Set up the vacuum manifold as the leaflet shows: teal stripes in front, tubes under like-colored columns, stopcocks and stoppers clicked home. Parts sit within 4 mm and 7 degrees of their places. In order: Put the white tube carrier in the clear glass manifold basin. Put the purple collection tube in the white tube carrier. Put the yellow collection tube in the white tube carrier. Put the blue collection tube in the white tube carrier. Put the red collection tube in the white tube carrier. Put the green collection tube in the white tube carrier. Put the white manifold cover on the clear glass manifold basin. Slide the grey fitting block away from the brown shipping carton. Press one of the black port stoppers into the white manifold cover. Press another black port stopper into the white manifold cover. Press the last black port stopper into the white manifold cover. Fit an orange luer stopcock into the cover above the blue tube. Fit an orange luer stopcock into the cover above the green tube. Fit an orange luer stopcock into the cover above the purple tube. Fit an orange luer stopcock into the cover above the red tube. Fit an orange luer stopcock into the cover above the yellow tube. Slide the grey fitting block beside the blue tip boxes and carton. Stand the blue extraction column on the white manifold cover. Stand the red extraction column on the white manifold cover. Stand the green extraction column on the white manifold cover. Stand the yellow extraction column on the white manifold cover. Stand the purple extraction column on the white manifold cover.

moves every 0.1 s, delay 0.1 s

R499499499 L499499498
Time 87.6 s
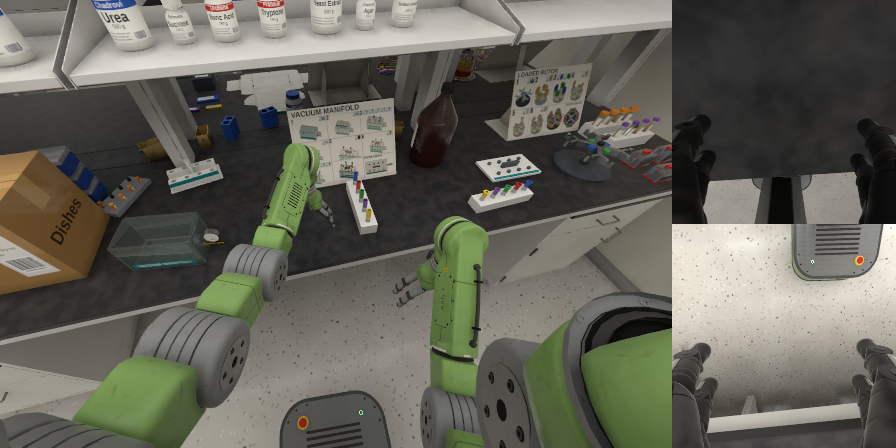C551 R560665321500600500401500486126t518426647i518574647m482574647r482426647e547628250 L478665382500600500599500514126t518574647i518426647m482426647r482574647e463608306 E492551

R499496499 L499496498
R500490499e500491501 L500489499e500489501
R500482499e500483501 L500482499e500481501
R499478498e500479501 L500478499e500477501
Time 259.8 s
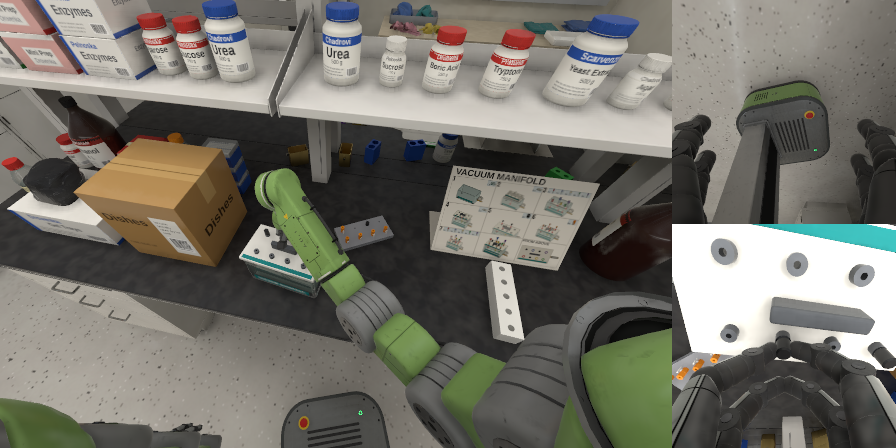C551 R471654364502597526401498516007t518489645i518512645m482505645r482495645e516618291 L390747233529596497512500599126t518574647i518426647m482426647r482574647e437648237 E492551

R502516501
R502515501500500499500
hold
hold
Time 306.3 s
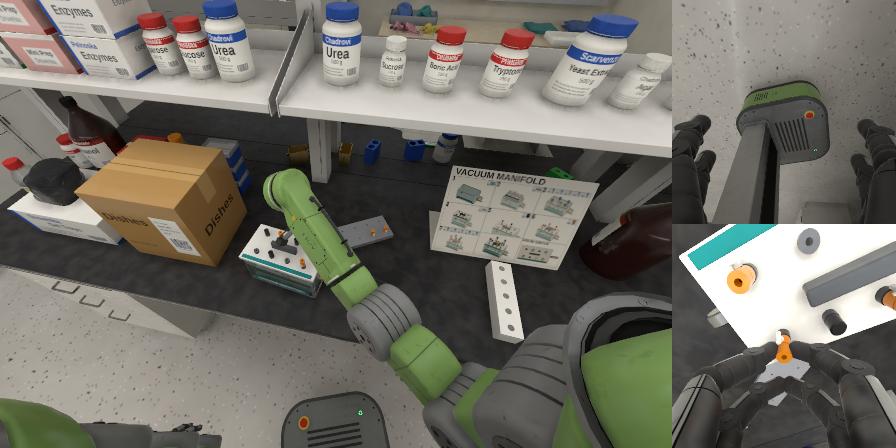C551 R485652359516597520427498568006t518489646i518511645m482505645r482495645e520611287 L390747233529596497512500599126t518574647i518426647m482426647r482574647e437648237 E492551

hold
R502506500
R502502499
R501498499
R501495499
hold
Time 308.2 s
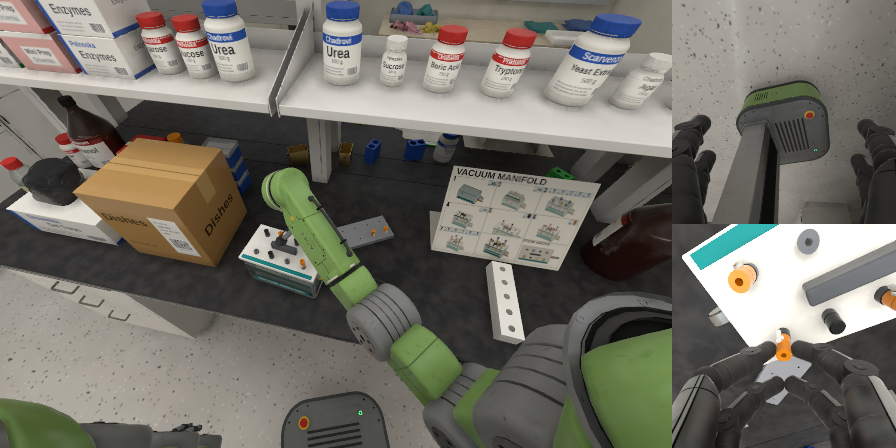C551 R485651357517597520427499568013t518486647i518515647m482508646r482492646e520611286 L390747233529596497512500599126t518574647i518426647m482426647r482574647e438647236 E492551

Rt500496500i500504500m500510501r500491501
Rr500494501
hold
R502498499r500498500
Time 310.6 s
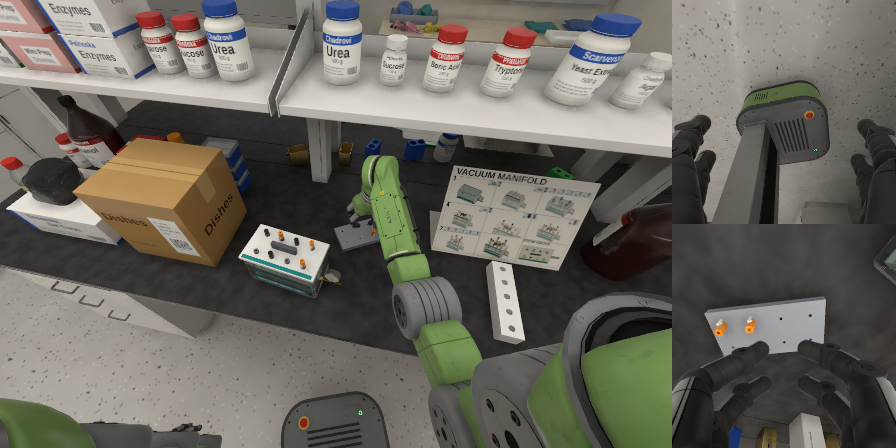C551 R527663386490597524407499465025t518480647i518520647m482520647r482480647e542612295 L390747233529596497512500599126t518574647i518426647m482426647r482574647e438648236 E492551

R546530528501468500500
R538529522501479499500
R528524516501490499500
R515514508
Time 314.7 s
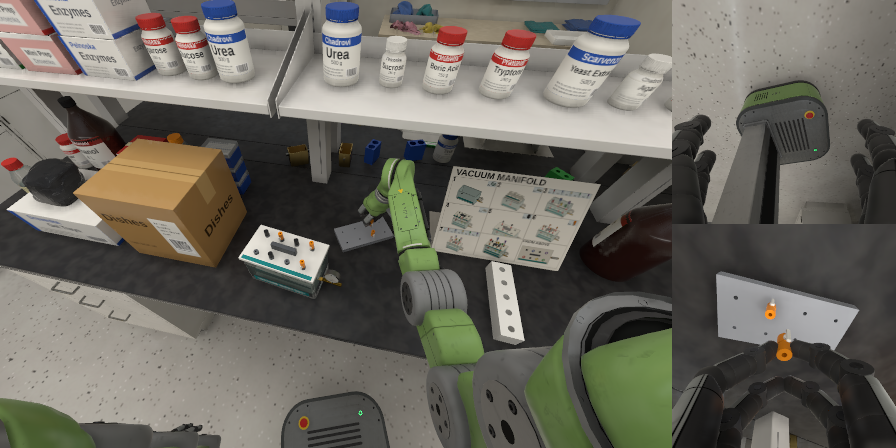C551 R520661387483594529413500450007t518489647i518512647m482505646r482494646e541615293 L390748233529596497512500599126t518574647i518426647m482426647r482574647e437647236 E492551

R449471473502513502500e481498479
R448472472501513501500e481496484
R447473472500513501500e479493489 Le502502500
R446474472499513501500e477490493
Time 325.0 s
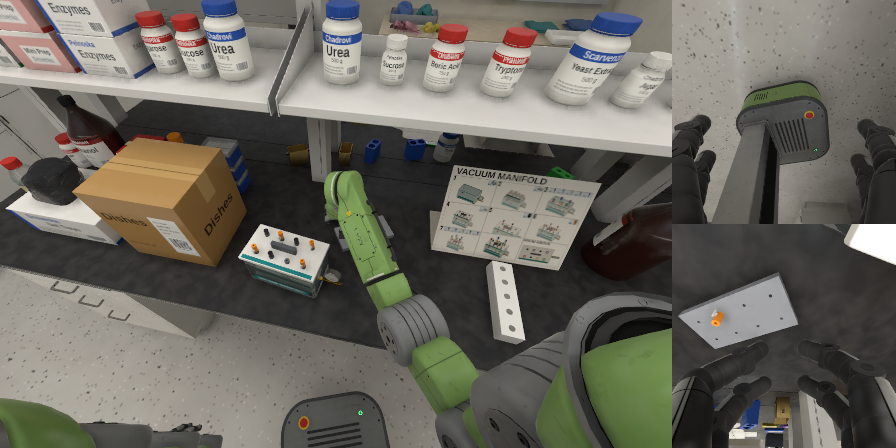C551 R511658383501589546400499503025t518479647i518520647m482520647r482480646e536618283 L390747233529596497512500599126t518574647i518426647m482426647r482574647e438648236 E492551

R552528519505502500500
R549530518504501499500
R539530514503501499500
R529526510
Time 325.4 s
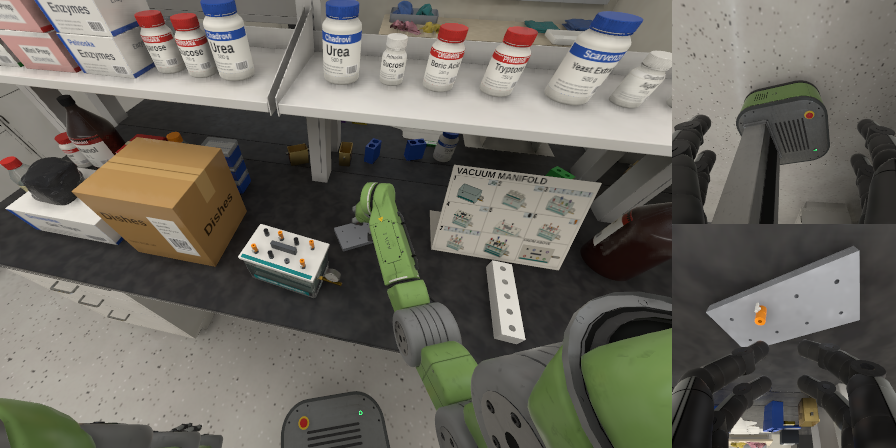C551 R532671392502587550400500505025t518479647i518520647m482520647r482480646e542623284 L390746233529596497512500599126t518574647i518426647m482426647r482574647e438648236 E492551

R515516505501500500500
R505506501
hold
hold
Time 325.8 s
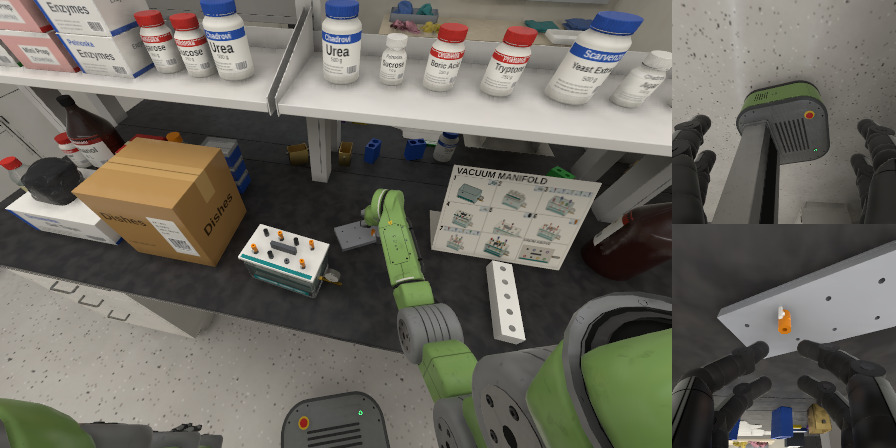C551 R534674392502586550400500505025t518479647i518520647m482520647r482480646e543625284 L390747233529596497512500599126t518574647i518426647m482426647r482574647e438648236 E492551

hold
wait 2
R500499500
hold
hold
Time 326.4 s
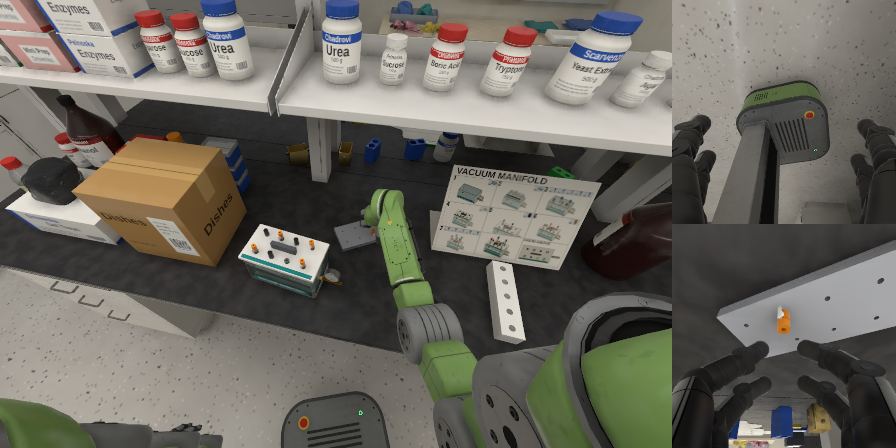C551 R534674393502586550400500505025t518479647i518520647m482520647r482480646e543624285 L390747233529596497512500599126t518574647i518426647m482426647r482574647e438648236 E492551

hold
R501508499
R501515499
R501518499
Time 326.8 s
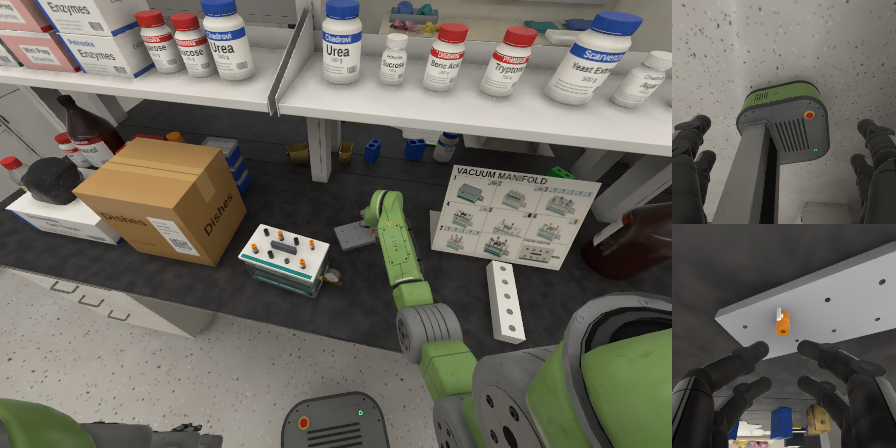C551 R534678393502586550400500505025t518479647i518520647m482520647r482480646e543625285 L390747233529596497512500599126t518574647i518426647m482426647r482574647e438648236 E492551

R501514499t500503500i500496500m500497500r500502500
R501511498t500506500i500494500m500495500r500505500
R501506499i500494500m500495500
R501503499t500506500i500494499m500495500r500505500
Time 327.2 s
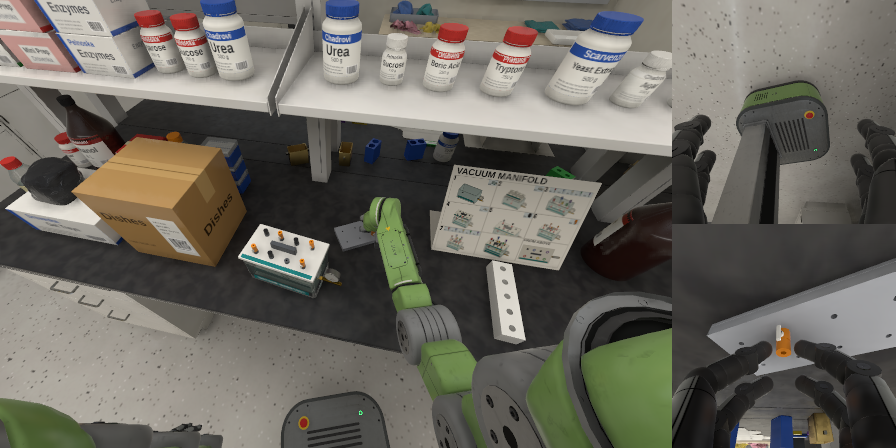C551 R534682393502586550400500505015t518484647i518515647m482516647r482483647e543627284 L390747233529596497512500599126t518574647i518426647m482426647r482574647e438648236 E492551

Rt500505500i500494500m500495500r500505500
Rt500505500i500494500m500495500r500505500
Rt500500499i500499500m500495500r500505500
Rt500500499i500500499m500495500r500505500
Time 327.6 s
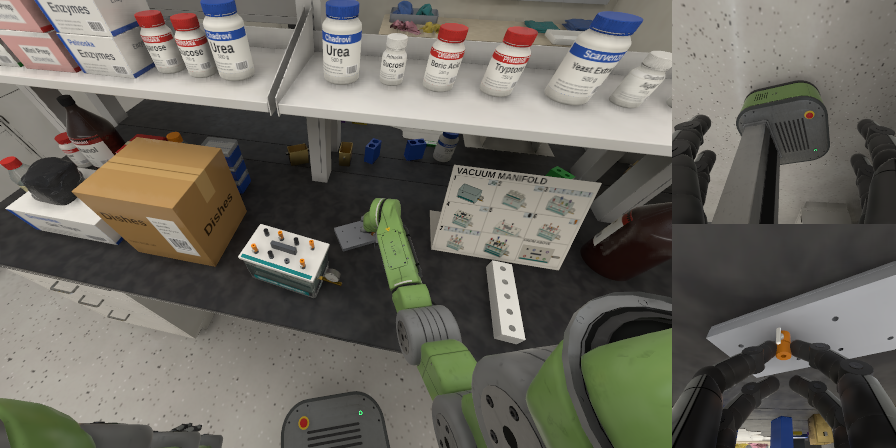C551 R534682393502586550400500505010t518487647i518513648m482511647r482489647e543627285 L390747233529596497512500599126t518574647i518426647m482426647r482574647e438648236 E492551

Rm500495500r500505500
Rm500495500r500505500
Rt500503499i500494498m500497498r500503498
Rt500507497i500488495m500491495r500508495
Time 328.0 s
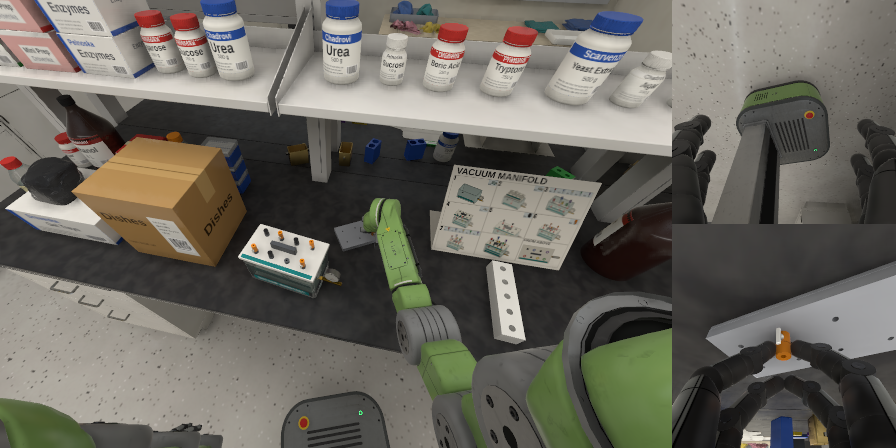C551 R534683393502586550400500505010t518487647i518513647m482507647r482493647e543627284 L390747233529596497512500599126t518574647i518426647m482426647r482574647e438648236 E492551

Rt500511495i500482492m500486492r500514492
R500496499t500512495m500485493r500515493
R500493499m500486493r500514493
R501488499
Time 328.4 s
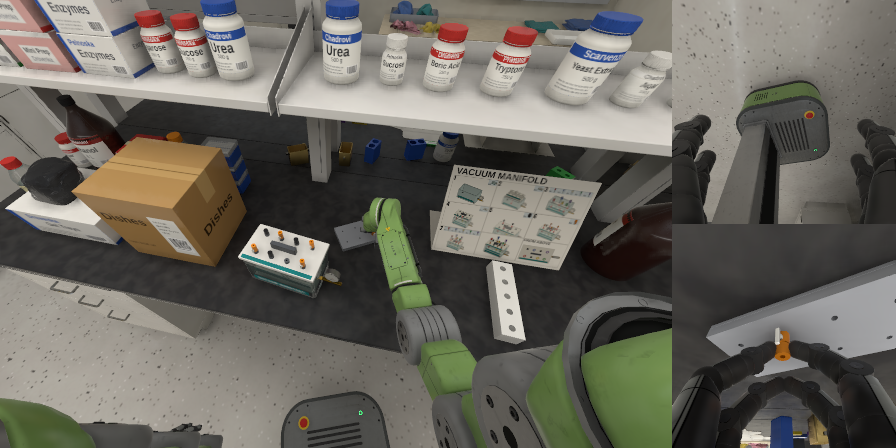C551 R534681393502586550400500505007t518488646i518511646m482505645r482494645e543626284 L390747233529596497512500599126t518574647i518426647m482426647r482574647e438648236 E492551

R501486499
R501489499
hold
hold
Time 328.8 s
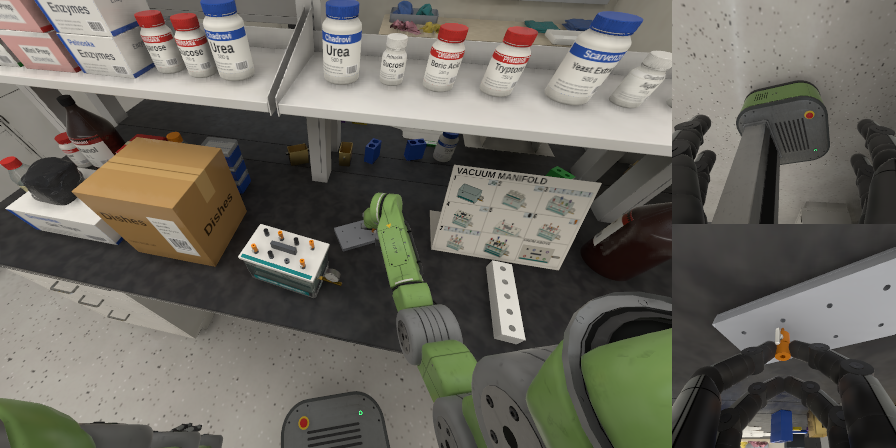C551 R534677393502586550400500505007t518488646i518511646m482505645r482494645e543626284 L390747233529596497512500599126t518574647i518426647m482426647r482574647e438648236 E492551

hold
R489490496
R476478492500502500500
R464468484500506500500
R458465477499511500500
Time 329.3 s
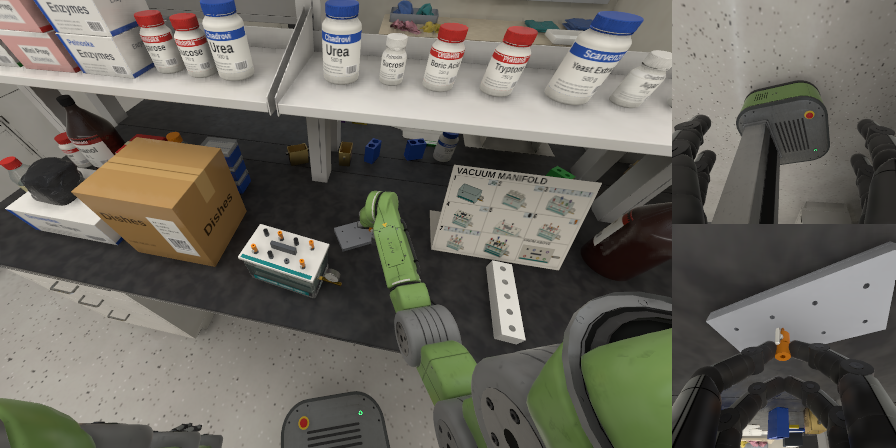C551 R525670389504586550400500508007t518488646i518511646m482505645r482494645e540624283 L389746233529596497512500599126t518574647i518426647m482426647r482574647e438648236 E492551

R455462473499514500500
R455461472500516500500e479484497
R455462471500517500500e477481499
R454463471499517500500e474479503 Le500499500
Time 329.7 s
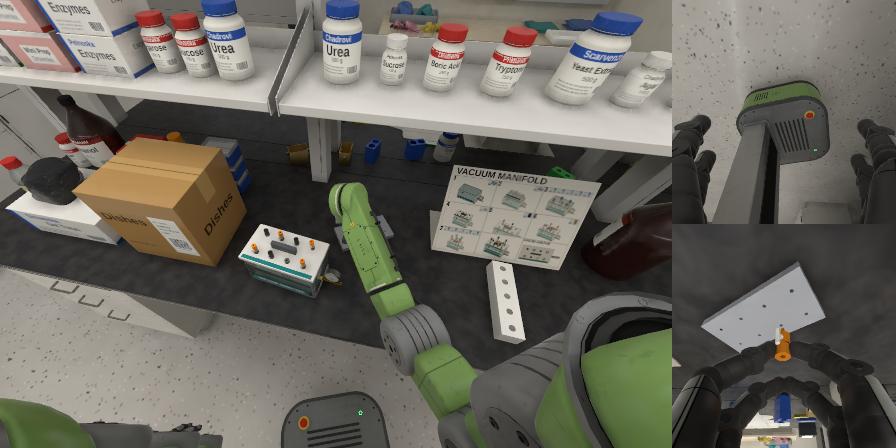C551 R509657380513586549404500526007t518488646i518511646m482505645r482494645e532619281 L390747233529596497512500599126t518574647i518426647m482426647r482574647e437647236 E492551

R453465470499518500500e471479506
R452466469499518500500e468475506 Le501502500
R450470468500518500500e465473505
R450479465499518500500e465474503 Le499500500
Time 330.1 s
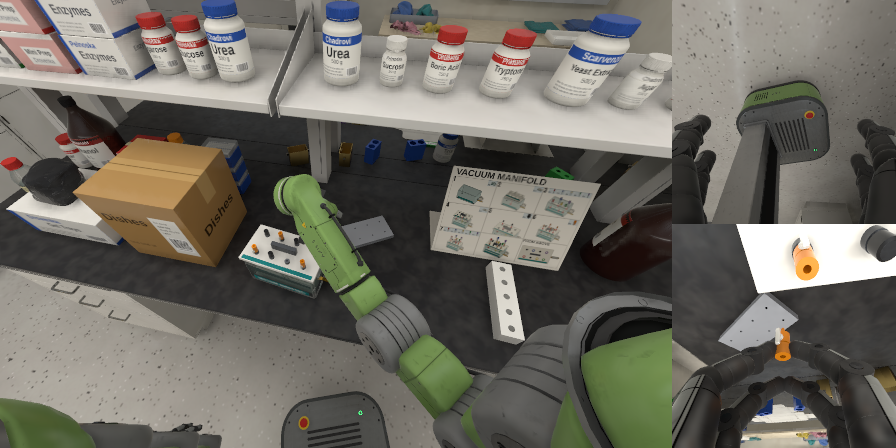C551 R490643367525586544413500549007t518488646i518511646m482505645r482494645e519610283 L390747233529596496512500599126t518574647i518426647m482426647r482574647e437647236 E492551

R452492461499515501500
R458507459500511501500
R471518463500507500500
R483521470
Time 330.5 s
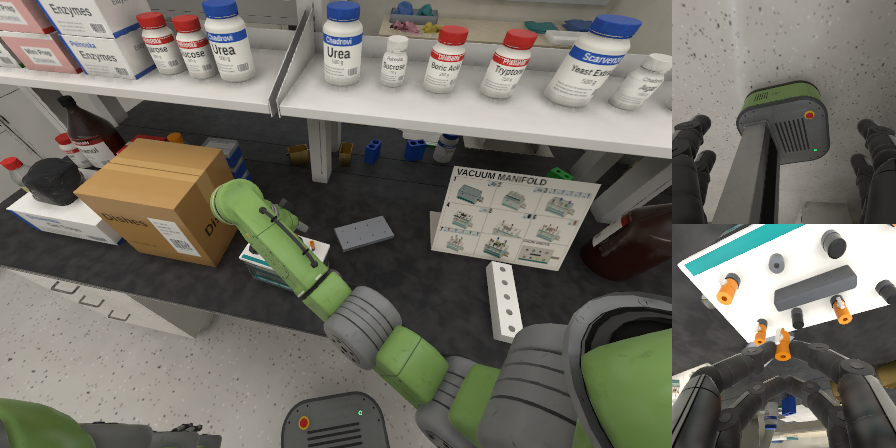C551 R471642352533586539424500565007t518488646i518511646m482505645r482494645e509607280 L390748233529596497512500599126t518574647i518426647m482426647r482574647e438647236 E492551

R493514483
hold
R501501499
hold
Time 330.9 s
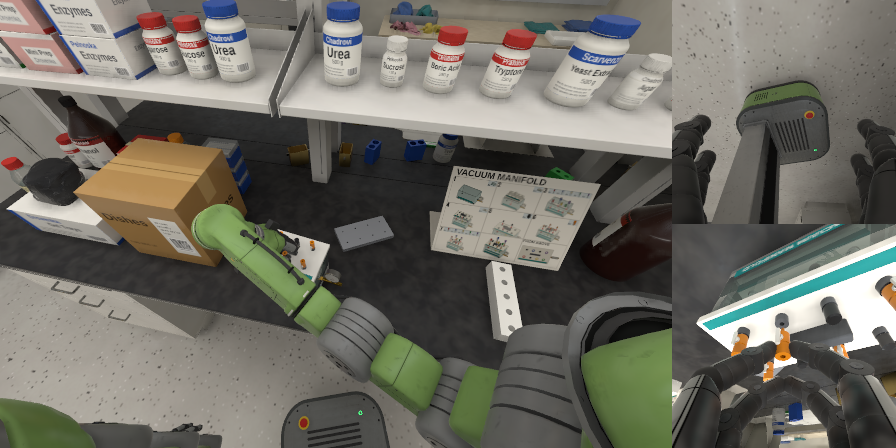C551 R467647346533586538425500566007t518488646i518511646m482505645r482494645e508608278 L390748233529596497512500599126t518574647i518426647m482426647r482574647e438648236 E492551

hold
R501501499
R501503498
R502504498
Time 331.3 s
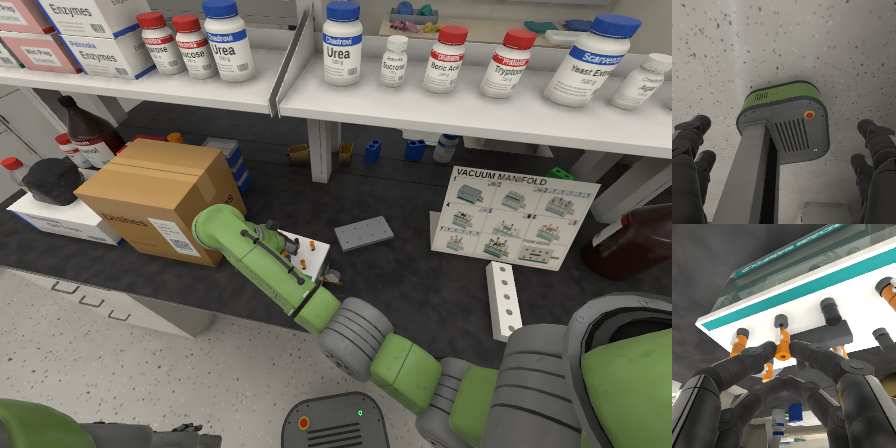C551 R467648346533586537425500566007t518488646i518511646m482505645r482494645e508609278 L390748233529596497512500599126t518574647i518426647m482426647r482574647e438647236 E492551

R502504499
R502504499
R501504499
R501503499499500500500
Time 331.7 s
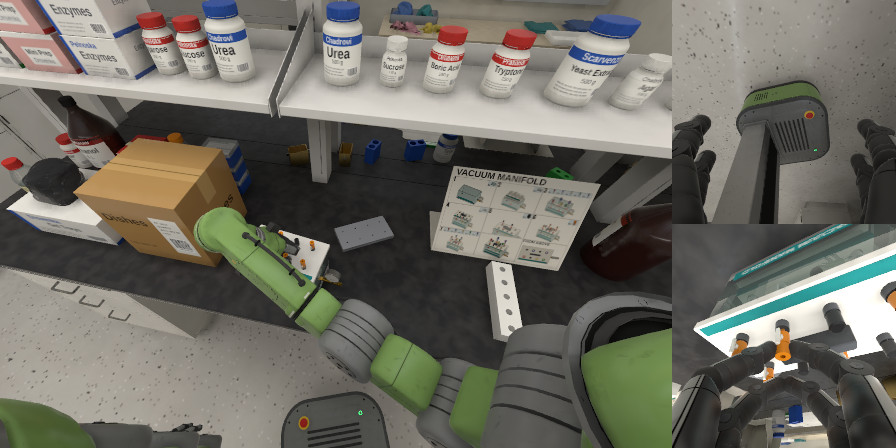C551 R468650346533586538425500566007t518488646i518511646m482505645r482494645e508610278 L390748233529596497512500599126t518574647i518426647m482426647r482574647e438648236 E492551

hold
R501499499500500500500
hold
Rt500514494i500481492m500483491r500517492
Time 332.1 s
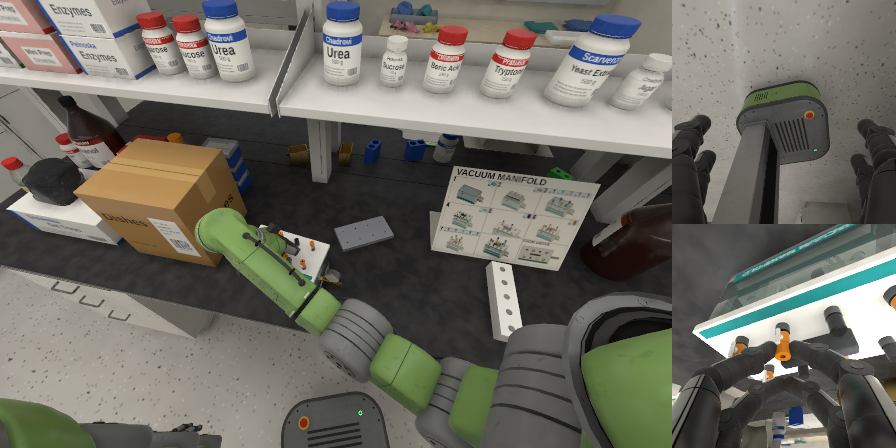C551 R467650346534587537425501566007t518488646i518511646m482505645r482494645e508610278 L390748233529596497512500599126t518574647i518426647m482426647r482574647e438647236 E492551

R501500499t500520490i500474487m500476486r500524486
R501502499i500473486m500475485r500525485
R502504500i500472485m500474484
R502506500
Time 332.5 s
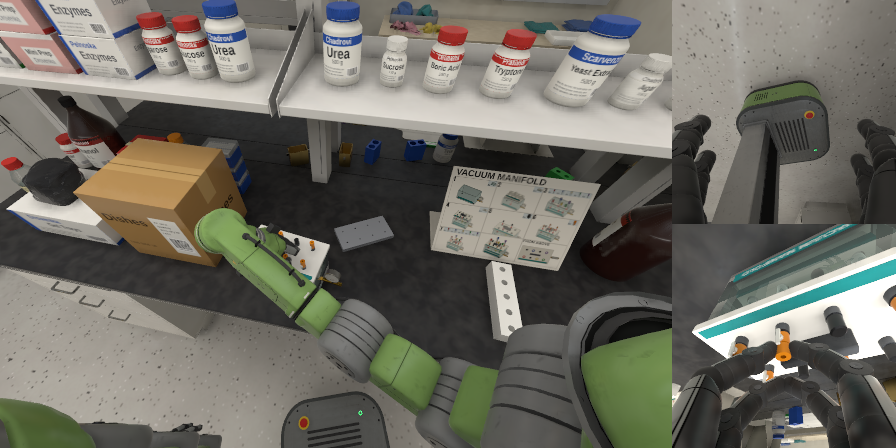C551 R467651346534587537425500566006t518489646i518511646m482505645r482495645e508610278 L390748233529596497512500599126t518574647i518426647m482426647r482574647e438647236 E492551

R502509500
R503511500
R503511501
R503511501i500471484
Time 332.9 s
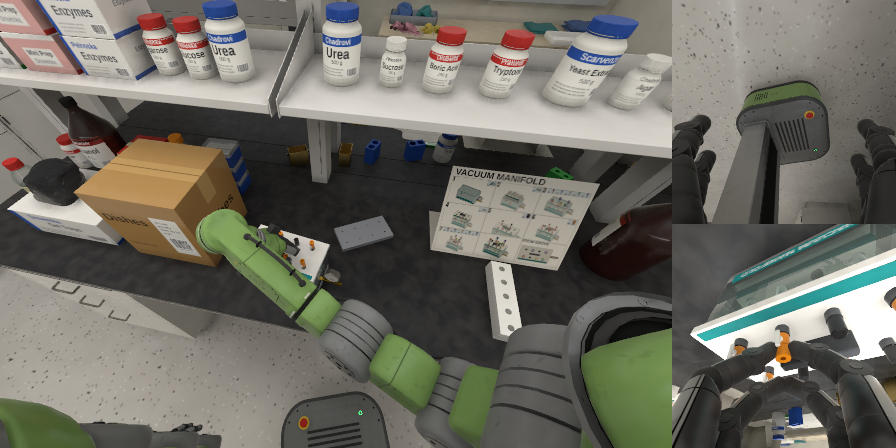C551 R467651347533587538425500566006t518489646i518511646m482505645r482495645e508611279 L390748233529596497512500599126t518574647i518426647m482426647r482574647e437648237 E492551

hold
R503511501
hold
hold
R502506500
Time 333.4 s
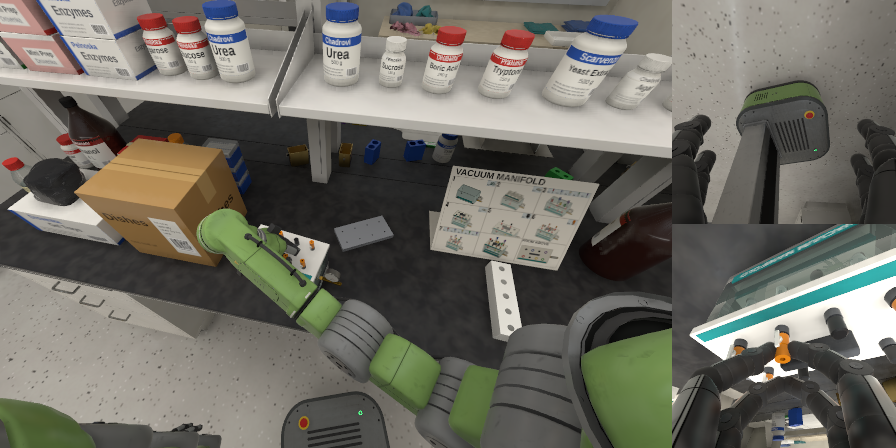C551 R467651347533587538425499566006t518488646i518510645m482505645r482495645e508611280 L390748233529596497512500599126t518574647i518426647m482426647r482574647e437648237 E492551

R502502500
R501499499
R501496499
R501495498
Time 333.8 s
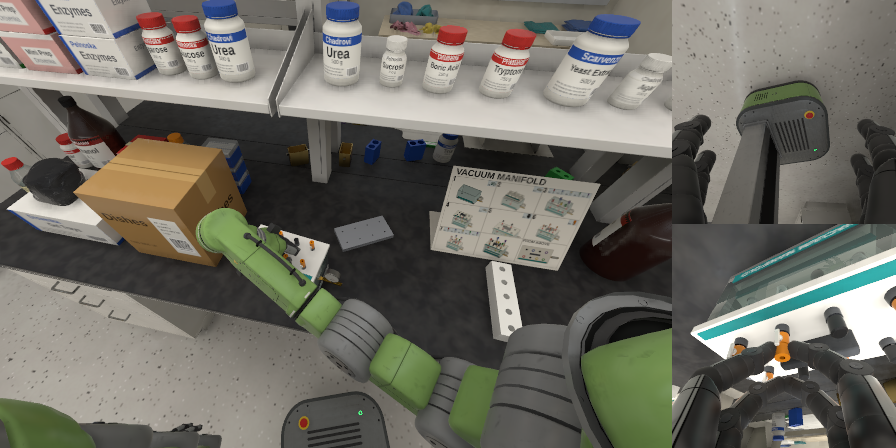C551 R468651346533587537425501566006t518488646i518510646m482505645r482495645e508610278 L390747233529596497512500599126t518574647i518426647m482426647r482574647e438647236 E492551

hold
R501497498
hold
hold
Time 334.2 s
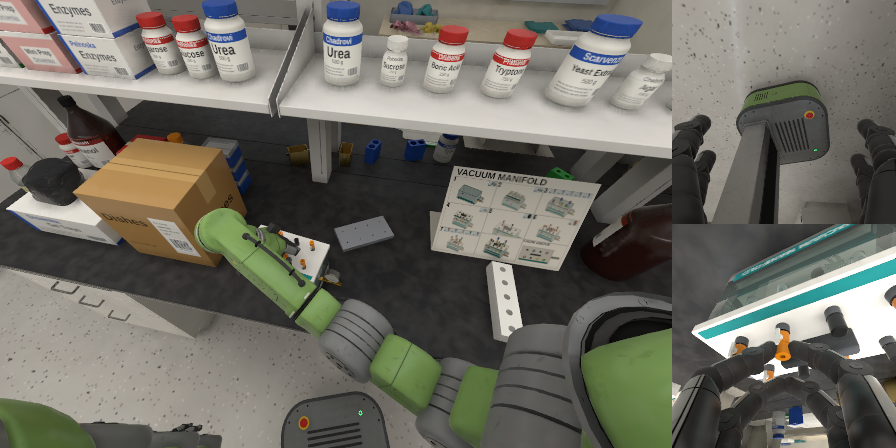C551 R468650346534586537425501566006t518488646i518511646m482505645r482495645e508610278 L390747233529596497512500599126t518574647i518426647m482426647r482574647e438647236 E492551

R501499499
R501501499t500517492i500475487m500478487r500522488
Rt500507497i500489495m500490495r500510495
Rt500499500i500501500m500501500r500499500
Ri500501500
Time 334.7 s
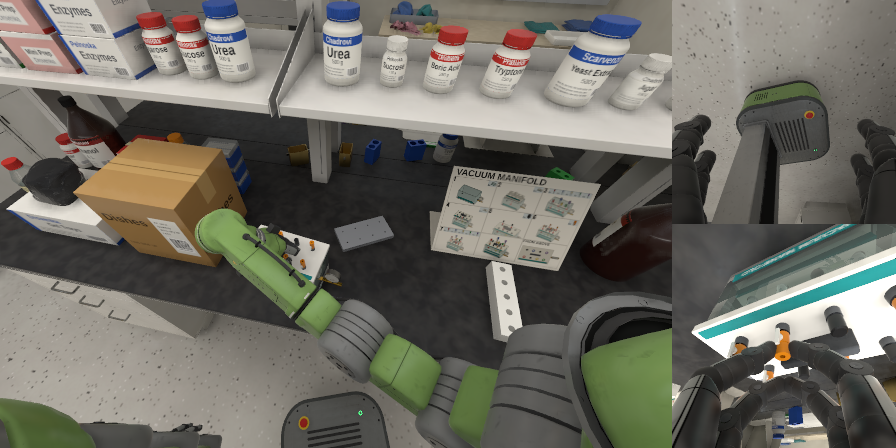C551 R468651346534586537425500566010t519486646i518512646m482506646r482493646e508611278 L390748233529596497512500599126t518574647i518426647m482426647r482574647e438647236 E492551

Rt500499500i500501500m500501500r500499500
Rt500498500i500502500m500501500r500498500
Rt500496500i500504500m500504500r500496500
Rt500493500i500506500m500511500r500490500
Rt500496500r500490501
Rt500499500m500508501
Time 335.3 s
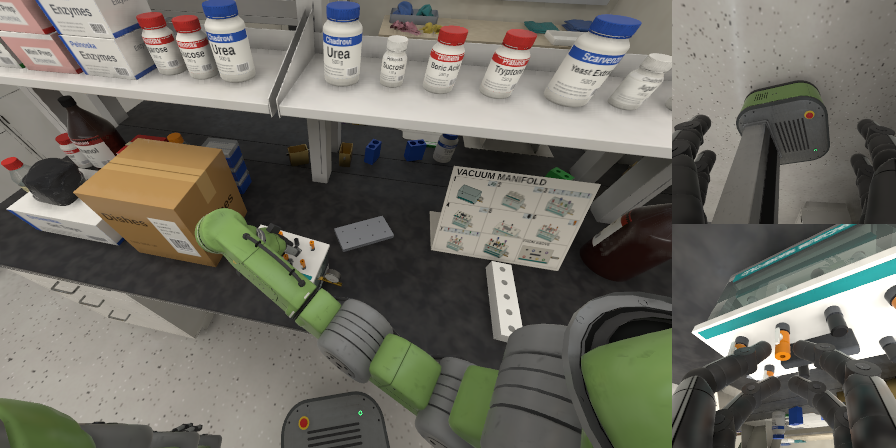C551 R468651346534587537425501566022t519480646i518518647m482515646r482485646e508610278 L390748233529596497512500599126t518574647i518426647m482426647r482574647e438647236 E492551

hold
R501498499r500498500
R501496499m500501500
R501491499r500499500
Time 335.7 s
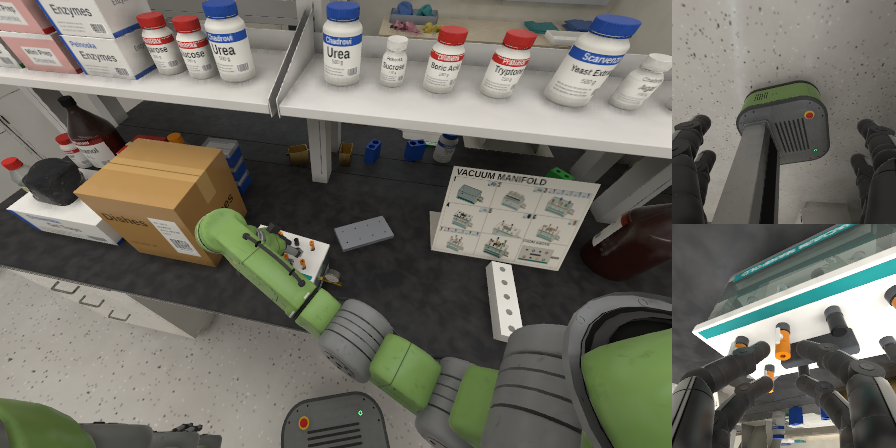C551 R467650346534587537425501566022t519481646i518519647m482519647r482481646e508610278 L390748233529596497512500599126t518574647i518426647m482426647r482574647e438647236 E492551

R501486499
R501483499
R501483499
R502488499
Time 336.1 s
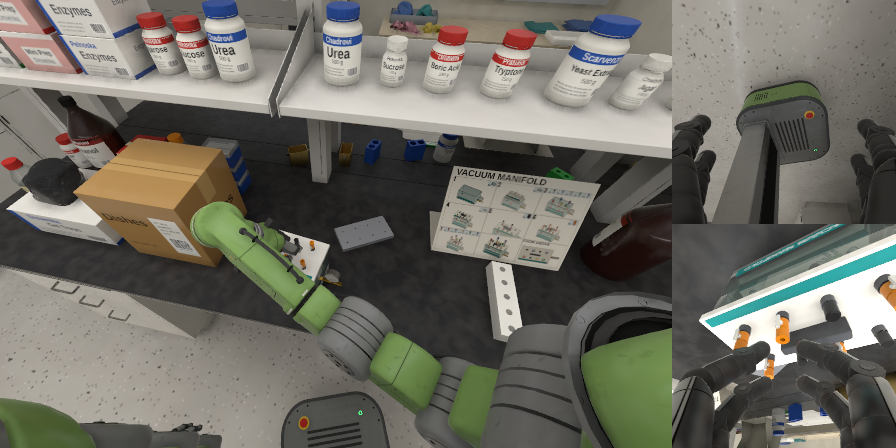C551 R467644346533587537425500566022t519481646i518519647m482519647r482481646e508607279 L390748233529596497512500599126t518574647i518426647m482426647r482574647e438647236 E492551

R502494499
hold
hold
hold
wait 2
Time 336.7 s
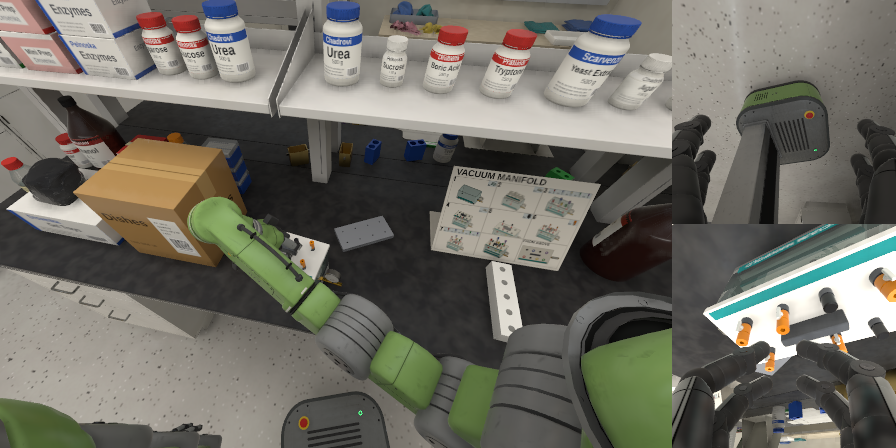C551 R468643346534587537425501566022t519481646i518519647m482519647r482481646e508606279 L390748233529596497512500599126t518574647i518426647m482426647r482574647e438648236 E492551

R502500498
hold
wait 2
R514498508499502501500t500495500i500505500m500505500r500495500e506496504 Le499501500
R528498517497504503500t500490500i500510500m500510500r500490500
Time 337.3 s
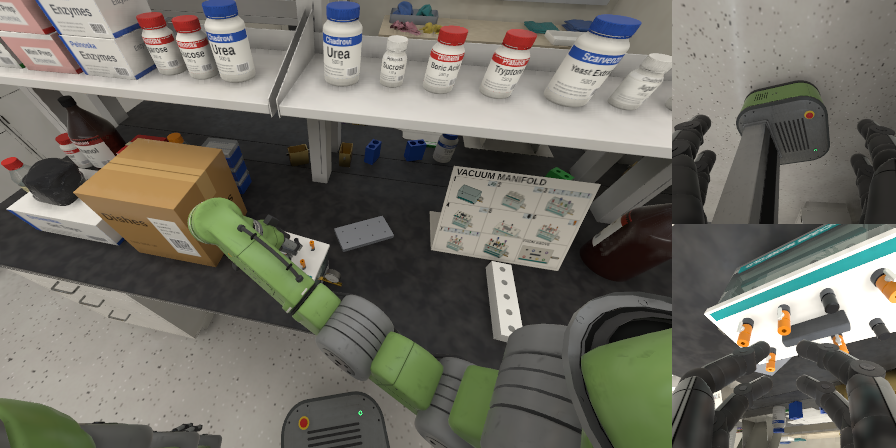C551 R468643346534587537425501566023t519480646i518519647m482519647r482481646e509606279 L390748233529596497512500599126t518574647i518426647m482426647r482574647e438648236 E492551

R541503526495508506500t500485500i500515500m500515500r500485500
R548508531493511508500t500483500i500518500m500517500r500483500
R553513534492512508500t500483500i500519500m500518500r500482500
R553514535492512509500t500483500i500519500m500519500r500481500
